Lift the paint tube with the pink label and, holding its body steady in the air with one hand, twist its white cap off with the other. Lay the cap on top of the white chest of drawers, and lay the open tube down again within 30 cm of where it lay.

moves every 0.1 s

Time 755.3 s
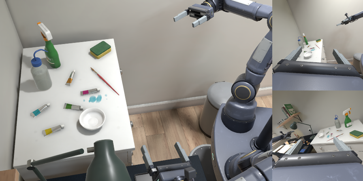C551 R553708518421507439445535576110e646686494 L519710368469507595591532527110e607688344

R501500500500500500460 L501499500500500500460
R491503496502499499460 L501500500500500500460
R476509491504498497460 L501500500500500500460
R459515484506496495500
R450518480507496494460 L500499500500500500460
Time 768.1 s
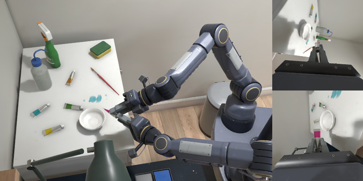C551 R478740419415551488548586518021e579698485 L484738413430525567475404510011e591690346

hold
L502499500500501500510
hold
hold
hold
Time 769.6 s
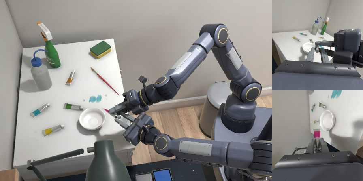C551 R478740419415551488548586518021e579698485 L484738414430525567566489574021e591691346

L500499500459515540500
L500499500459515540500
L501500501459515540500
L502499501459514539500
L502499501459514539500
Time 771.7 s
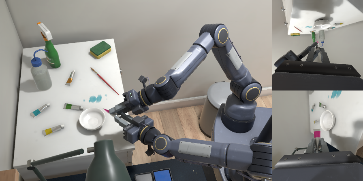C551 R478740419415551488548586518021e579698485 L484738414430525567429481433021e591691345

hold
hold
hold
hold
L501499500501499499500
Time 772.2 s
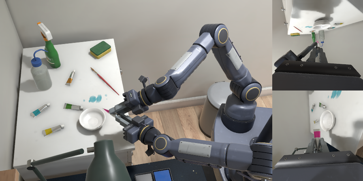C551 R478740419415551488548586518021e579698485 L484738414430525567429481433011e590691345

L501499500506498494495
L502499501512496488500
L501499501523492478500
L502499501534488468500
L502500501539487463500
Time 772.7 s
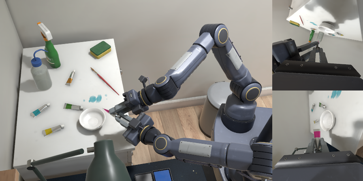C551 R478740419415551488548586518021e579698485 L484738413430525567441533426011e591691345

L502499501540487462500
L501499501540487462500
L501499501539487462500
L502499501541486461500
L502499501541486461500
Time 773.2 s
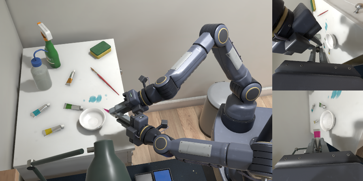C551 R478740420415551488548586518021e579698485 L484738413430525567503595468011e591691345

L502499501540486463500
L501499501540486462500
L501499501540487462500
L501499501540487462500
L502499501540486462500
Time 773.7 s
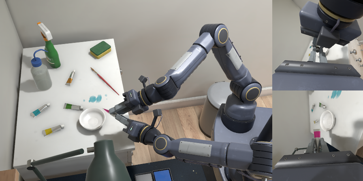C551 R478740420415551488548586518021e579698485 L484738413430525567562567540011e591691345

L502499501540486462500
L502499501540486462500
L501499500540486462500
L501499500540486462500
L502499500540487462500
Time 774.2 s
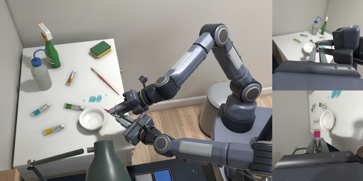C551 R478740419415551488548586518021e579698485 L484738413430525567562477575011e591691345

L502499500541486461500
L502499501540486462500
L502499501539486463500
L502499500540487462500
L502499500540487462500
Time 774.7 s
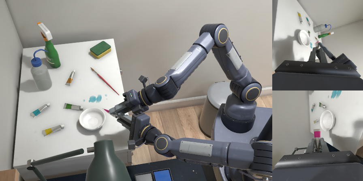C551 R478740419415551488548586518021e579698485 L485738413430525567512411545011e591690345

L501499499538487464500
L501499500524491477500
hold
hold
hold
L506498496
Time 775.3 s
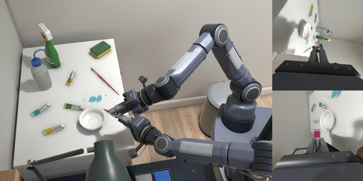C551 R478740419415551488548586518021e579698485 L485738413430525567475404510011e592690346

R500499502501499501500 L510497492499501500500
R495499509506491507500 L512499488493504503500
R489499517511483514500 L510505489484507507500
R484500529517477520500 L504511495476511511500
R482502536522475521500e503507534 L498514503470515513500
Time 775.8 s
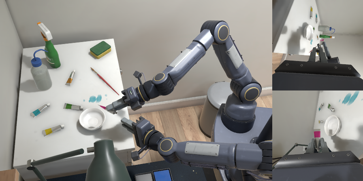C551 R474740424411541479533588534021e581698491 L489739408433530567483405525011e596689345

R481506543526476519500e498514539 L494516508465518514500
R479508547527480517500e496516535 L493516510462520515500
R478511550529483513500 L494517509460522515500
R478516551530486507500 L496518508460523513500
R482516541526490501500 L497517506467520509500
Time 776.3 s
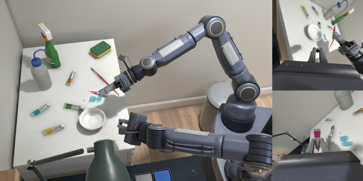C551 R462746450414532461487560579021e581702502 L485748413446560559527446580011e587690352

R486514533523493498500 L498516504473517506500
R488515528521495495500 L498517504476516505500
R488520528522496491500 L498520505475517504500
R486525529525495487500 L497527505472519503500
R487527526525496484500 L497531505477516502500
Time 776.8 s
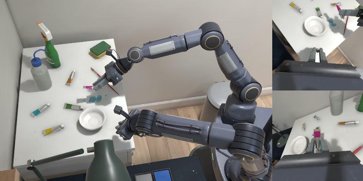C551 R455754464421553468481529594021e575701484 L484757415455578543553485583011e579691361

R491525521522498483500 L497532505486510501500
R495519513517499486500 L498526504494504500500
R497514508512500489500 L499519502
R499509505507500493500 L500511501
hold
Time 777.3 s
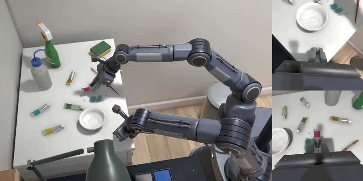C551 R451765472439578486482503598021e564710473 L482771417459585533564500577011e573694366

L501500500
hold
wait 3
R500499499
hold
hold
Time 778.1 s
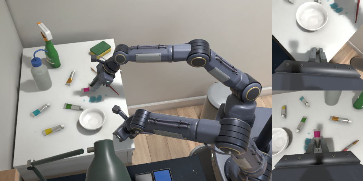C551 R451766472440579487482502598021e564711473 L482771417459585533564500577011e572694366

hold
L501499500500500500515
hold
hold
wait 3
R501501500 L501496500
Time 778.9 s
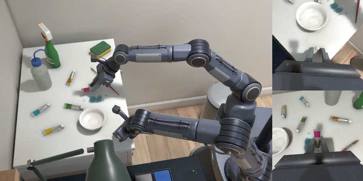C551 R451766472440579487482502598021e564711473 L482771417460585534564500577026e572694366

R500504501501500499500 L503487498e503499494
R499508501502500498500 L505476496
R498508501502500498500 L508466493
R498506501502500499500 L511462493
R498506501501500499500 L511463492
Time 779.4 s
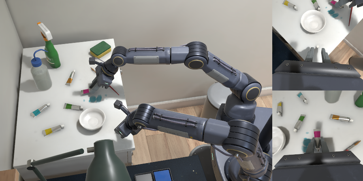C551 R450769473442581489482500598021e562714472 L485759415459585534564500577026e578691363

R498505501 L509470493
R499504501 L505483496
R500503500
hold
hold
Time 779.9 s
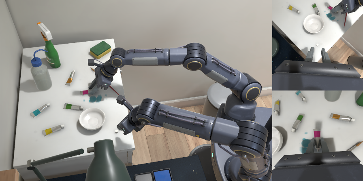C551 R449771473442581489482500598021e560715472 L487751413460585533564500577026e582690361

hold
hold
R501500500500500500521
hold
hold
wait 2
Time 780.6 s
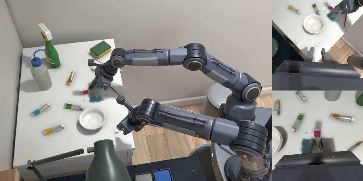C551 R449771473442581489482500598030e560715472 L487751413460585533564500577026e582690361

hold
R501495500
R503486501
R507476501
R512466502
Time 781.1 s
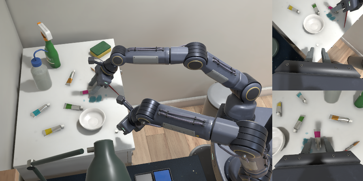C551 R449768473442581489482500598042e562714472 L487751413460585534564500577026e582690361

R516461503
R516464503
R513471502 L501499500
R507484501
hold
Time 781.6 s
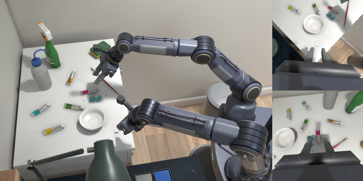C551 R456751474442581489482500598042e568707473 L487751413460585534564500577026e582690361

hold
hold
hold
hold
hold
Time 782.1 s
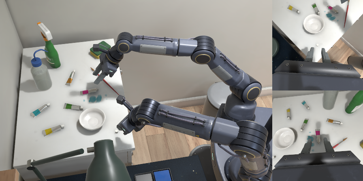C551 R456751474442581489482500598042e568707473 L487751413460585533564500577026e582690361

hold
hold
hold
